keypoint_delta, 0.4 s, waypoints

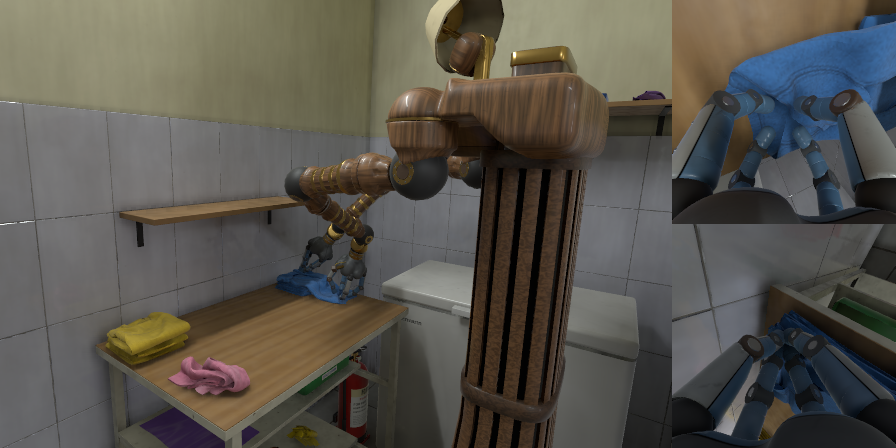R -133 525 1767, -58 79 20, 27 42 -87, 1, tips 0 -10 182, 11 -1 183, -4 11 184, -11 -2 184. L 40 566 1575, -27 93 25, -96 -26 -6, 42, tips 0 31 179, 30 0 179, 0 -31 179, -31 0 179. Base. Camera 592, 0 17 98, 100 -3 0

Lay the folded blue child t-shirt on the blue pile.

R500501500501503496499499503t500514492i481501490m504479489r522502489 L504500493t500500500i500500500m500500500r500500500 B500500500
